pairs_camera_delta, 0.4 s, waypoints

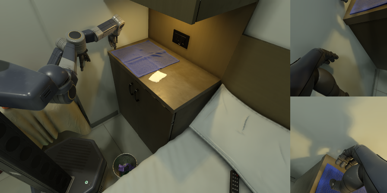R -240 -380 1150, 1 70 72, -53 -61 60, 37, tips 15 21 124, 21 73 125, 4 73 125, -13 74 122, -28 76 110. L -426 -228 1088, 0 70 72, -14 71 -69, 96, tips 15 12 123, 21 -106 124, 4 -106 125, -13 -107 122, -28 -104 102. Camera 1417, 0 -70 -72

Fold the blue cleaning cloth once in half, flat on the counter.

R: position x=-3 y=+24 z=+40 rotation rx=-0.1 ry=+0.0 rz=+0.0 grip=+1 thumb thumb_x=+0 thumb_y=+0 thumb_z=+0 index index_x=+0 index_y=+0 index_z=+0 middle middle_x=+0 middle_y=+0 middle_z=+0 ring ring_x=+0 ring_y=-1 ring_z=+0 little little_x=+0 little_y=+0 little_z=+0 | L: position x=+1 y=+0 z=+0 thumb thumb_x=+0 thumb_y=+0 thumb_z=+0 index index_x=+0 index_y=+0 index_z=+0 middle middle_x=+0 middle_y=+0 middle_z=+0 ring ring_x=+0 ring_y=+0 ring_z=+0 little little_x=-1 little_y=-1 little_z=+0
